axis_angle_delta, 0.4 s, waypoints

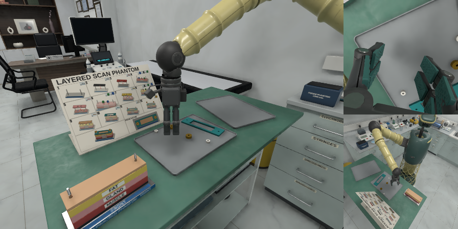R 698 -72 120, 1 0 -100, 54 -84 0, 65. Camera 404 385 431, 48 -75 -44, -85 -53 -2

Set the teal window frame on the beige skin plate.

position: -1.3 -14.4 -3.9; rotation: -0.01 0.01 -1.00 25.1
